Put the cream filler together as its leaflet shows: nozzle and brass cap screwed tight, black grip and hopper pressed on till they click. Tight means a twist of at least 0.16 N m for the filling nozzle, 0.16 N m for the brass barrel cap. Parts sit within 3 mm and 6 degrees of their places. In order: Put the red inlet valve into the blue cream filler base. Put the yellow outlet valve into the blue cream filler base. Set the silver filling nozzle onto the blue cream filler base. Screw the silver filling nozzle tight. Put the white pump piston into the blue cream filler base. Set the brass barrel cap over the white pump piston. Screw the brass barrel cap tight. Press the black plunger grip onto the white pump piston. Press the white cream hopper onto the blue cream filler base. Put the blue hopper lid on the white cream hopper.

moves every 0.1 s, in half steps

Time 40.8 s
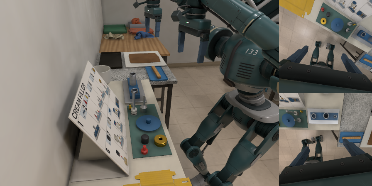C531 R519559505500600501465499594110e570523557 L545558411500600500464500593110e590537362

hold
hold
R500498504500502500500
R499498513499504502500
R501496523498506503500
R501496531498508503500
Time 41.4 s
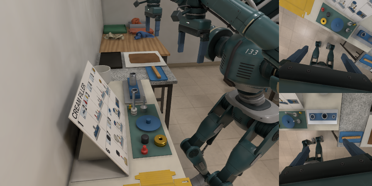C531 R519559508499600500468500595110e571524559 L545558411500600500465500593110e590537362

R502494538497510505500e523512524
R503496543495512504500e527514529
R507496550494514506500e527520534
R505500556494516506500e529528539
R507504557494516506500e529536539
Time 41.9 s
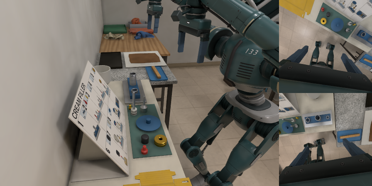C531 R520558521493600495480503598110e578529567 L545558411500600500465500593110e590537362

R507506557493516505500e526542540
R508512555490516506500e526548540
R508518551488514505500e522554538
R508522543489514503500e515558534
R505526535489512503500e508562530
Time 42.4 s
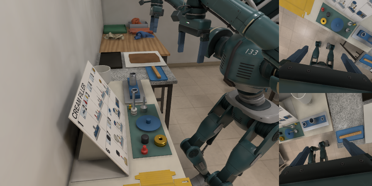C531 R522562534487598487493512599110e584543578 L545558411500600500465500593110e590537362

R501532526489510503500e503568527
R498536515487508502500e491574520
R495538502487506499500e481572513
R492540486486504497500e474572506
R489544466485504494500e463568497
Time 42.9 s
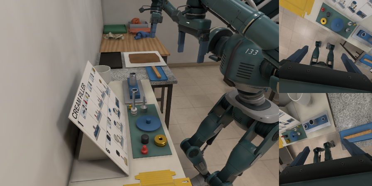C531 R521572535486596475499525597110e581562582 L545558411500600500465500593110e590537362

R488544447485504489500e454566488
R490544432487502486500e443558479 Le499498502
R493538418488502484500e434550470
R496532401492500482500e426542461
R500528394497498480500e424528452
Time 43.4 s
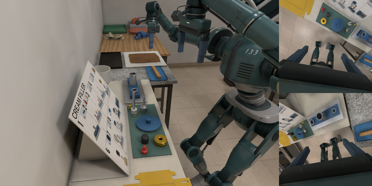C531 R519582515499594466505534594110e565576576 L545558411500600500464500593110e590537362

R507518398503498483500e428512448
R515512400507498488500e434502447
R518506407509496492500e437490441
R521502413513496493500e443480443
R524498421517498498500e447470443
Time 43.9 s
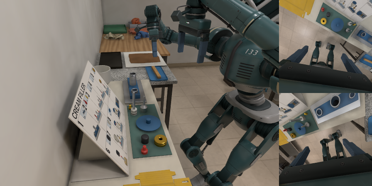C531 R523585490508596475506525597110e547576560 L545558411500600500464500593110e590537362

R524496433518500501500e457464446 Le500498500
R523496442517500503500e465464448
R521498450519500504500e471464454
R518498460518502505500e478462458
R516496468515502506500e484464463
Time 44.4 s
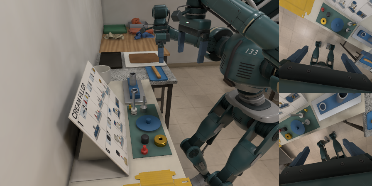C531 R529584477505600491507508599110e538566547 L545558411500600500464500593110e590536362

R514496476512502507500e489470471
R513498482512502507500e491474475
R510498487509502505500e495478481
R505498491505500503500
R502500497503500502500
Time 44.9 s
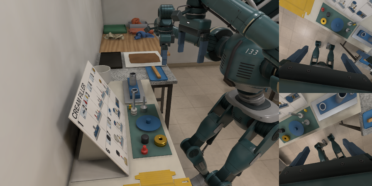C531 R531583473500600500508500600110e536560541 L545558411500600500465500594110e590536362

hold
hold
hold
B503503497
B509508490
B518516480
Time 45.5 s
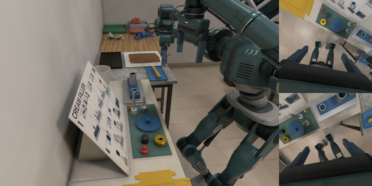C531 R530583472500600500510500600110e536559540 L543558410500600500466500594110e588536361

B527522471
B534528464
B538531460
B539532458
B538531459
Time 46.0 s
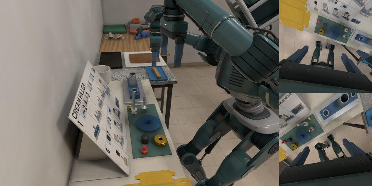C531 R520583466500600500523500597110e535559533 L524558403500600500479500598110e564536349

B536529462
B530525468
B523519474
B515512483
hold
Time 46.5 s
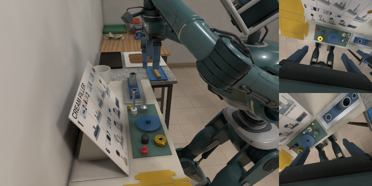C531 R512583464500600500532500595110e534559528 L510558400500600500489500599110e542536342

hold
hold
hold
hold
hold
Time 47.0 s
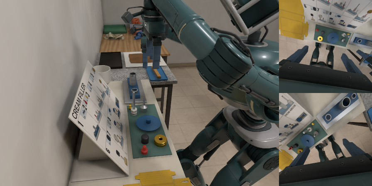C531 R513583464500600500532500595110e534559528 L510558401500600500489500599110e542536342

hold
R498500483500502500460e496486491 L506506485e511496481
R497500461500506500460e491470479 L513512468e524490461
R494500433499508502460e484452459 L524520445e543484437
R493500414499508502460e480442443 L531528428e559480420
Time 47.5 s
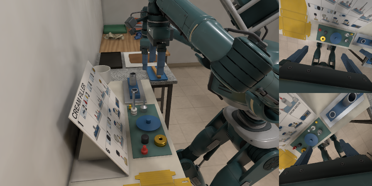C531 R512583454500600500536500593086e532554523 L514561393500600500489500599110e547534334

R491500401500508500460e471450424 L536532415e570484413
R491502394500508500460e466468410 L539534410e567506414
R490506391500510500468e466484405 L540536408e558528418
R489508393499510502500e472488404 L539536410e558540422
R491512394499510502500 L539534410e559542428
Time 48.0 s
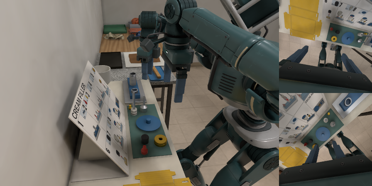C531 R509585426500600501544499590041e524545500 L524571369500600500489500599110e563537312

R491518394497510501500 L540534408e564548431
R491524394498510499500 L540536408e568550437
R491532398500510500500 L539536410e573550444
R491540401499512502500 L538534411500500500500
R492548404499512502500 L538534411
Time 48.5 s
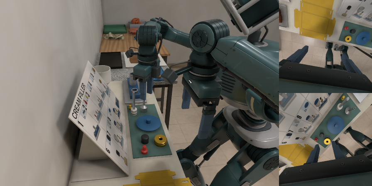C531 R507592399500600501553499585041e521546474 L535580345499600500489500599110e582551296

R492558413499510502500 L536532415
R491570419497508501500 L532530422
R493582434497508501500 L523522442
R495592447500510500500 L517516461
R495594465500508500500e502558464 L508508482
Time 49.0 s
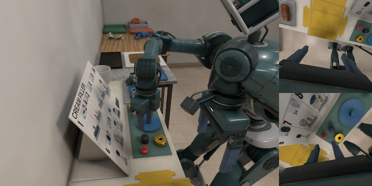C531 R505613381500600501560499580041e523557454 L542586329500600500489500599110e598562290

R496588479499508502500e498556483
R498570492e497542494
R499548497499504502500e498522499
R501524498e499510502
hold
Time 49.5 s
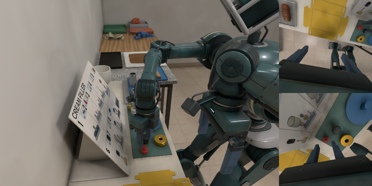C531 R504626379499600500563500578041e522566451 L542586329500600500489500599110e598563290

hold
L500500500
hold
hold
R503510504499502497500
R506520506499506497500
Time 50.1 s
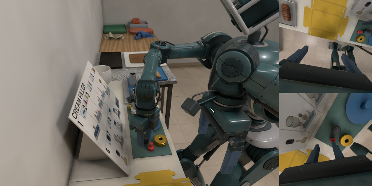C531 R505627379500600500563500577041e522566452 L542586329500600500489500599110e598563290

R506532506500506500500
R504538505500506500485
R503536502
R502526501
R499524497499500502472
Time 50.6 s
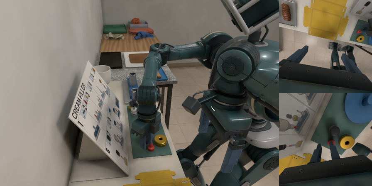C531 R506633381501600500566499575026e522570452 L543586329500600500489500599110e598562290

hold
R494526494
hold
hold
hold
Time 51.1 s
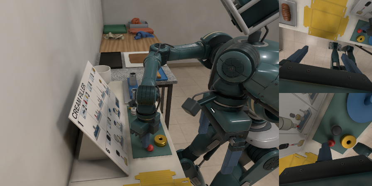C531 R505632379500600499567501575000e522569452 L542586329500600500489500599110e598563290

hold
R504516505504500500500
R504502505
R501476503504500500500
R500450500502500501540
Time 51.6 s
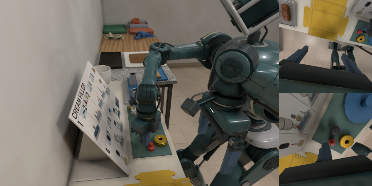C531 R506629380500600501567499574000e522568452 L542586329500600500489500599110e598563290

R501432498
R500436500
R497450501
R500468500
R500484500
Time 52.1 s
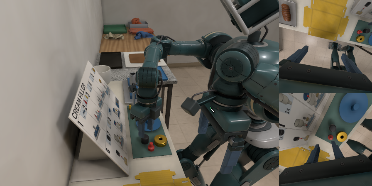C531 R506616380500600501567500575040e523561452 L542586329500600500489500599110e598563290

hold
R500500500
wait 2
R509492505498464499487
R519484511498428499500
R526492515498404499500
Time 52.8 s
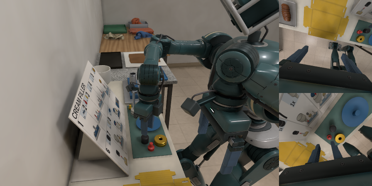C531 R508614381500600500546500589030e522560454 L542586329500600500489500599110e598563290

R528510516501394498500
R521542512501392498500
R512564507500396500500
R505564503500418500500
R503550502500442500500
